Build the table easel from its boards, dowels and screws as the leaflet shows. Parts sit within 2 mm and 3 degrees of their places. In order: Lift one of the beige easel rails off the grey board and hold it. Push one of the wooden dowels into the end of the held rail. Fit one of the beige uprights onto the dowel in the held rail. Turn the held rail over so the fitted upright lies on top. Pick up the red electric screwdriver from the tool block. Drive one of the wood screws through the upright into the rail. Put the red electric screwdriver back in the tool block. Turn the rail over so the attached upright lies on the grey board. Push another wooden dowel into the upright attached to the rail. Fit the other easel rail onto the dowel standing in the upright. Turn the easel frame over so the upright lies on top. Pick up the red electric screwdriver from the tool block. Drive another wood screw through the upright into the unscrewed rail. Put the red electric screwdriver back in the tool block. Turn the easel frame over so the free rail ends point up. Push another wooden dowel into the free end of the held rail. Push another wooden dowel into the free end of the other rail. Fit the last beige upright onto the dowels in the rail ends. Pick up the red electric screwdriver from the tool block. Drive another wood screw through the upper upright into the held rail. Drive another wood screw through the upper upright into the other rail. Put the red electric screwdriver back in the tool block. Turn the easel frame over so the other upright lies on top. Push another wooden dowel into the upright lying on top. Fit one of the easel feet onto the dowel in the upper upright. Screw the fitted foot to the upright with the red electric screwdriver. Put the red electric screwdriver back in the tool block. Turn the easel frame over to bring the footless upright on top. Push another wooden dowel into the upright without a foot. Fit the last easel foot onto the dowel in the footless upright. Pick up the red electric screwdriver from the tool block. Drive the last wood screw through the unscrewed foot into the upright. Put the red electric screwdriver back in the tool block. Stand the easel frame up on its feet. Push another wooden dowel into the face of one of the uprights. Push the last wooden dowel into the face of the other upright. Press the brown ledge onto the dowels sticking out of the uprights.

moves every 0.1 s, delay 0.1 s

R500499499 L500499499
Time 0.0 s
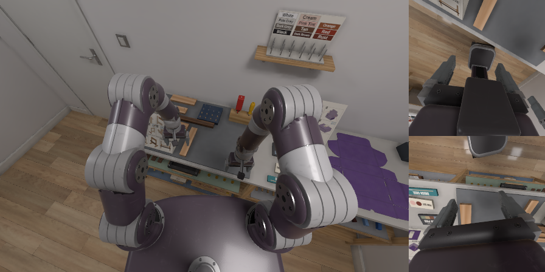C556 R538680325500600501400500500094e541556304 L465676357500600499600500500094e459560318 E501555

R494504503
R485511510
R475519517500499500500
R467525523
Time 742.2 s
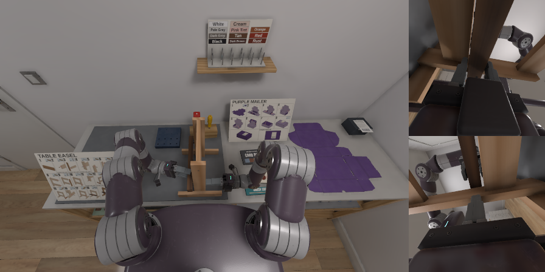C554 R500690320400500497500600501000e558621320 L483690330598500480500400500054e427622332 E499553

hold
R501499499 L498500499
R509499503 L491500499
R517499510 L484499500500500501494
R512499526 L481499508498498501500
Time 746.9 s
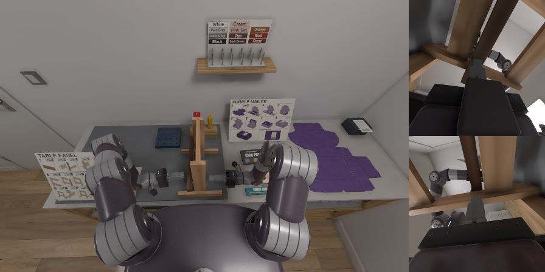C554 R504689323400500497500600501000e562621320 L474691326598503519498404526000e410621324 E499553

R490500492 L512500486
R493500497 L511500495
L507499498
R498499499 L503499498
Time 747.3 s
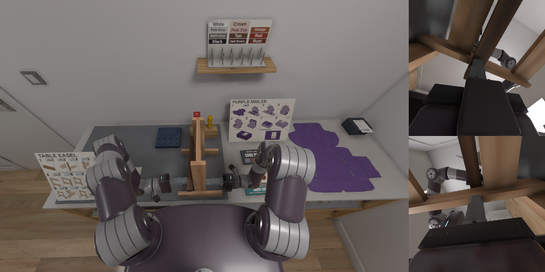C554 R501690320400500497500600501000e559621320 L478691322598504518499404526000e412622325 E499553

R497499499 L506499498
R495499498 L511499498
R492499498 L512499498
R490499498 L512499498500500499500
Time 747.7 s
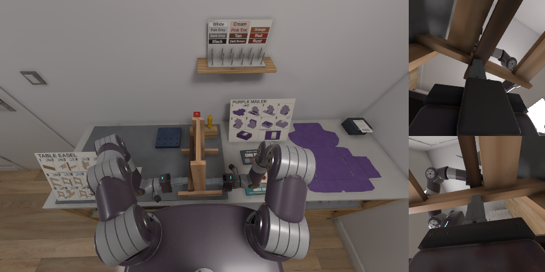C554 R501690321400500496500600501000e559621320 L479691322598504518499403526000e413622325 E499553

R489499498 L513499499
hold
hold
hold
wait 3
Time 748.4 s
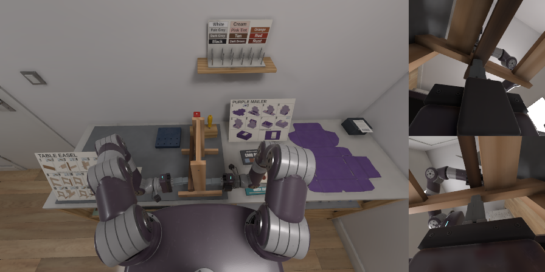C554 R501690321400501496500600501000e559621320 L479691322598503517499403526000e414622325 E499553

hold
R498499498 L501499498
R509499499500500500515 L490498499500499500510
R524495499 L477492507500495500500
R534490499500500500540 L473485515500491500514
R536484500500500501526 L481478522500487500500
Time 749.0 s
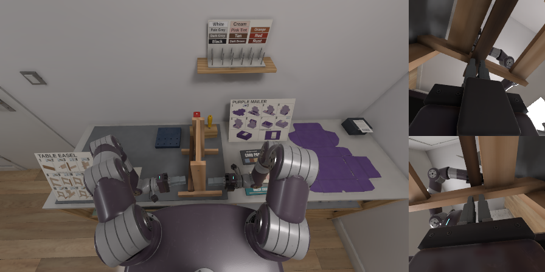C554 R507688320400501497501600501029e567619318 L473689324597503522497403526022e407618321 E499553

R534480501500500501517 L489474527500485500514
R527482501 L493473529500484500500
R520486500500499500500 L494473529500484500514
R512491499 L493473528501484499500
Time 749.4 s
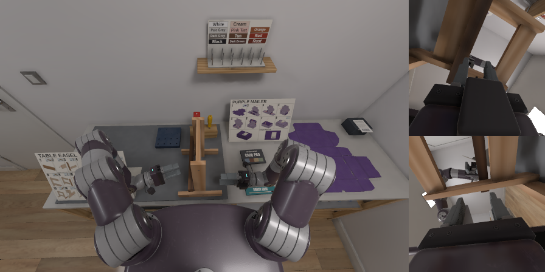C554 R520681321400500497500600501058e576613315 L467678337590504543492404525050e407606322 E499553

R506495499 L492474527501485499508
L493478522501487499500
R501499499500500500503 L495483516500490500500
R500499499 L497489509500494500500
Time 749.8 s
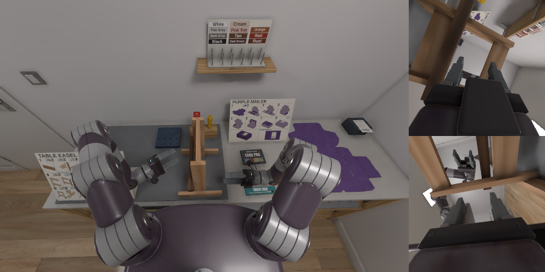C554 R523680321400500496500600500059e577612315 L464668348579503561487403522059e411597323 E499553

L499495504
L499498501501499499500
hold
L500499499500499500500
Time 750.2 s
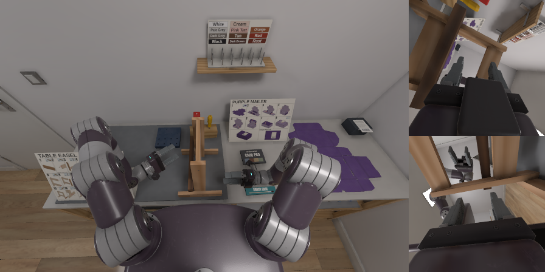C554 R523680321400500496500600500061e577612315 L463666350577503564485403521059e411597323 E499553

hold
hold
hold
hold
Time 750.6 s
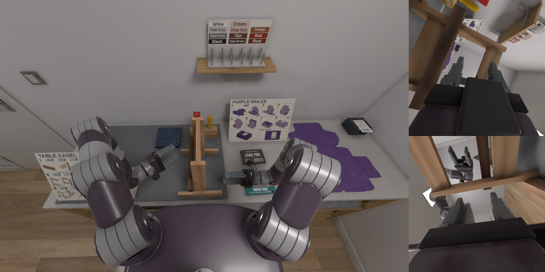C554 R523680321400500496500600500061e577612315 L464666350576503565485403522059e411597323 E499553

hold
hold
hold
hold
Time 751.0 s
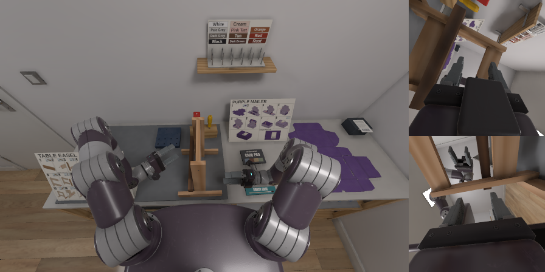C554 R523680321400500496500600500061e577612315 L464666350576503565485403522059e411597323 E499553

hold
hold
hold
hold
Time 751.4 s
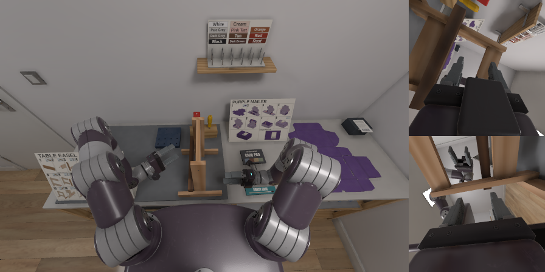C554 R523680321400500496500600500061e577612315 L464666350576503565485403522059e411597323 E499553

done
